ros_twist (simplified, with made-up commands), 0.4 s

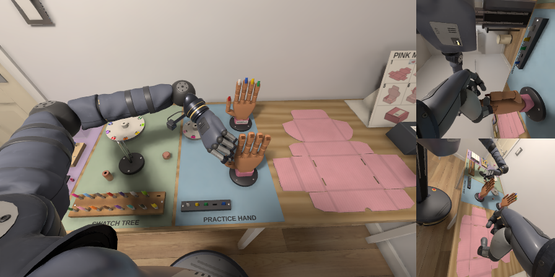R 440 -410 276, 0 0 -100, 8 100 0, 14, tips 17 26 106, 17 67 108, 7 44 74, -10 40 66, -21 39 59. L 418 50 146, 15 -78 -61, 93 32 -18, 7, tips 17 -31 106, 18 -63 108, 6 -43 74, -10 -40 66, -22 -39 60. Base. Head 19 50. Camera 123 25 551, 61 21 -77, 32 -95 0

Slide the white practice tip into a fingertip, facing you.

right_twist: {linear: {x: 0.000, y: 0.000, z: 0.000}, angular: {x: 0.00, y: 0.00, z: 0.00}}
right_gripper: {position: 0.014}
right_thumb: {thumb_x: 0.000, thumb_y: 0.000, thumb_z: 0.000}
right_index: {index_x: 0.000, index_y: 0.000, index_z: 0.000}
right_middle: {middle_x: 0.000, middle_y: 0.000, middle_z: 0.000}
right_ring: {ring_x: 0.000, ring_y: 0.000, ring_z: 0.000}
right_little: {little_x: 0.000, little_y: 0.000, little_z: 0.000}
left_twist: {linear: {x: -0.003, y: 0.004, z: 0.029}, angular: {x: 0.01, y: -0.01, z: 0.00}}
left_gripper: {position: 0.007}
left_thumb: {thumb_x: 0.000, thumb_y: 0.000, thumb_z: 0.000}
left_index: {index_x: 0.000, index_y: 0.000, index_z: 0.000}
left_middle: {middle_x: 0.000, middle_y: 0.000, middle_z: 0.000}
left_ring: {ring_x: 0.000, ring_y: 0.000, ring_z: 0.000}
left_little: {little_x: 0.000, little_y: 0.000, little_z: 0.000}
cmd_vel: {linear: {x: 0.000, y: 0.000}, angular: {z: 0.000}}
head: {pan: 0.00, tilt: 0.00}
